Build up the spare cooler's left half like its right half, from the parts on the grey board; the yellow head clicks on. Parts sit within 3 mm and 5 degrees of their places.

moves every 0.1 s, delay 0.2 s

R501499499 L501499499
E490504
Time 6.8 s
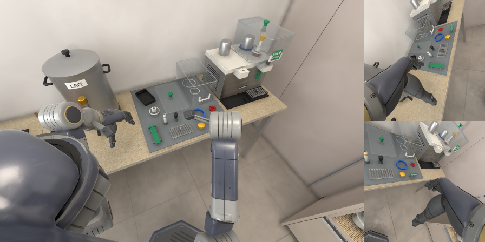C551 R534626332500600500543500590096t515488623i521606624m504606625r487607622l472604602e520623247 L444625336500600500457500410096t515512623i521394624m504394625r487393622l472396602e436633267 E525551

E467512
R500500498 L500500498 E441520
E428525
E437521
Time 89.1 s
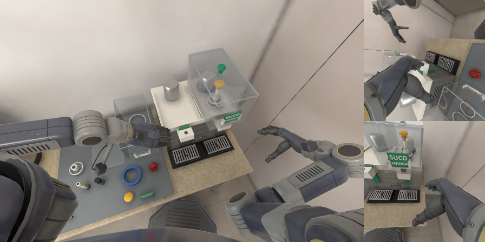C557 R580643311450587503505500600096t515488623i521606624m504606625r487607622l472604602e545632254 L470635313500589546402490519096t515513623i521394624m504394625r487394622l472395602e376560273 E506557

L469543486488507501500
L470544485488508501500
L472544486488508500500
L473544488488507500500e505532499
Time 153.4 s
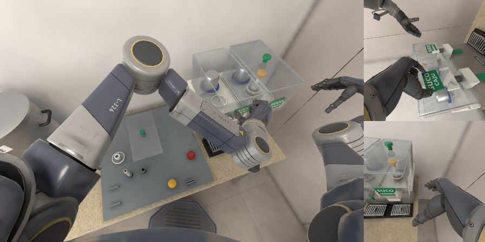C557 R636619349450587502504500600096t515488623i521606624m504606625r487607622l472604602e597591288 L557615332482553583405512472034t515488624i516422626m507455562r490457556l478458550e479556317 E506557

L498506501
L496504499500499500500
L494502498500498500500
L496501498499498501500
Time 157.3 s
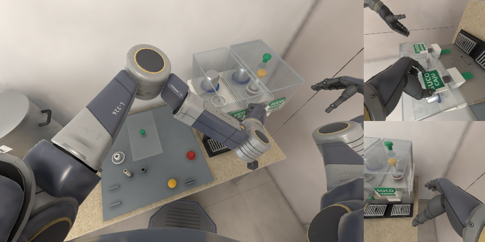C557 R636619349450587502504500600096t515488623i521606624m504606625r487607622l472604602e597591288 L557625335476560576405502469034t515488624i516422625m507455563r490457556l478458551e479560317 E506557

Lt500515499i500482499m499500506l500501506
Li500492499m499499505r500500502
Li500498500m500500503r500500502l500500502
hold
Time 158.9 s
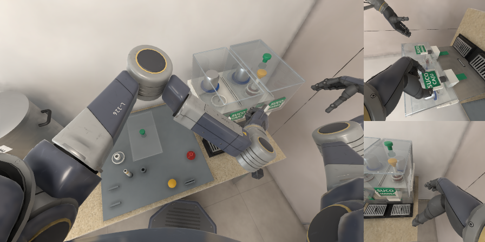C557 R636619349450587502504500600096t515488623i521606624m504606625r487607622l472604602e597591288 L555625327475565571407504463030t515485625i515424626m506457574r490460566l478461560e480560317 E506557

L468529485488489490500t500497499i500508499m500500499r500500499l500500499e479522506
L467530486488488491500t500498500i500502500m499500500r499500500
L467531488488488491500t500495499i500505499
L467532490488488490500t500488498i501510498m500500498r500500498l501500498
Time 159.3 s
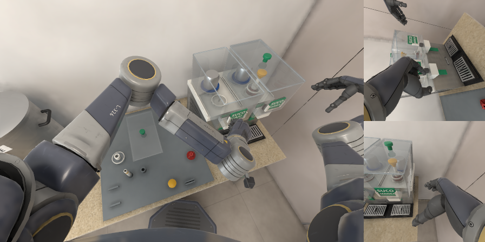C557 R636618349450587502504500600096t515488623i521606624m504606625r487607622l472604602e597591288 L542637319475580555415509448021t515481624i515431625m506457574r490460565l478461560e473568319 E506557

L468533493488489490500t500498500i500498500m500500501r500500501l501500500e466523501
L469534497488489490500i499495501e464519500
L471535502488488490500
L473536507488488491500
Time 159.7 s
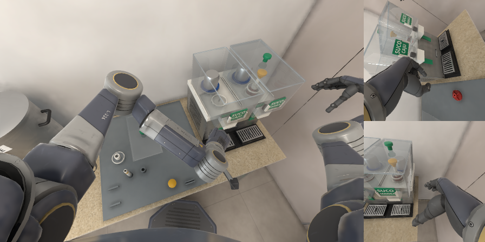C557 R636618349450587502504500600096t515488623i521606624m504606625r487607622l472604602e597591288 L529652315479591535427509433013t515474624i516434625m506457574r490460565l479461559e459580321 E506557

L476538512488489491500e463518492
L479540515488489490500e466516490
L481540515489489490500e470517488
L483539513490490491500e476517487
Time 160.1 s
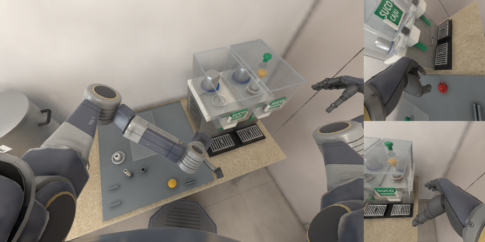C557 R636618349450587502504500600096t515488623i521606624m504606625r487607622l472604602e597591288 L519669319489598514441504419018t515476624i515430626m506457575r490460566l479461559e443588318 E506557

L486535510491491493500e483516488
L489530506493493494500e489514489
L493522503496496496500
L496513501498498498500
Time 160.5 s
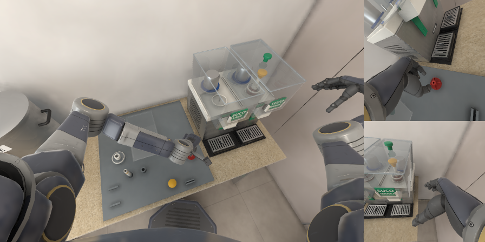C557 R636618349450587502504500600096t515488623i521606624m504606625r487607622l472604602e597591288 L513685324500600498454498411018t515476624i515430626m506457575r490460566l479461559e432596313 E506557

L498507500
hold
hold
hold
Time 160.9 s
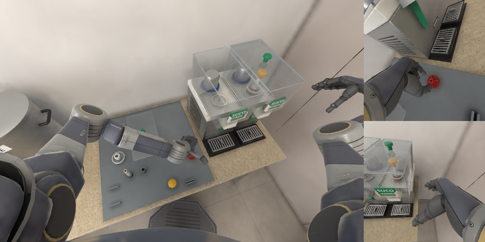C557 R636618349450587502504500600096t515488623i521606624m504606625r487607622l472604602e597591288 L512691324503600495456496410018t515476624i515430626m506457575r490460566l479461559e430599310 E506557

L499502500
L499506500
L499510500
L499514500
L499516500500499499500
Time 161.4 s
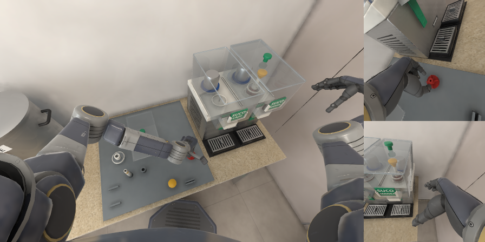C557 R636618349450587502504500600096t515488623i521606624m504606625r487607622l472604602e597591288 L512693325503600495456496410018t515476624i515430626m506457575r490460566l479461559e430600310 E506557

L499515500e506507496
L499511499
L499507499
hold
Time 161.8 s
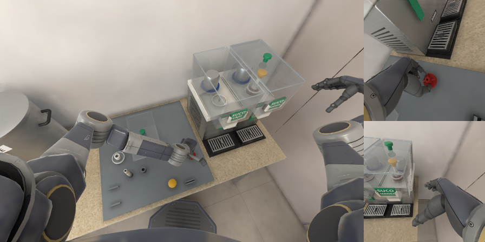C557 R636618349450587502504500600096t515488623i521606624m504606625r487607622l472604602e597591288 L512700325503600495457497410018t515476624i515430626m506457575r490460566l479461559e432604308 E506557

hold
Lt500496500i500505500
Lt500495500i500506500
Li500506500
